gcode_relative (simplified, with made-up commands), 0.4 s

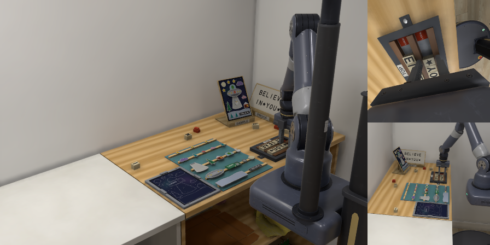R 365 -276 36, 0 0 -100, -100 0 0, 37. Base. Camera -676 1090 844, 72 -57 -39, -62 -78 -1

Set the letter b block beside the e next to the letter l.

G91 G1 X-4.6 Y-23.3 Z42.3 A0.0 B0.0 C-19.9 S37.0
